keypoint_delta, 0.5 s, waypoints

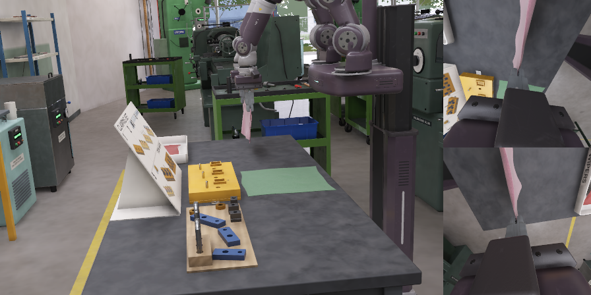R 72 314 2058, 0 100 0, -100 0 -7, 2. L 85 314 1857, 1 100 -1, 100 -1 7, 2. Base. Camera 506, -1 24 97, 100 6 0

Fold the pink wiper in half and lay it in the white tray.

R496499505495501500504501501 L495499505494500500503500500 B500500500
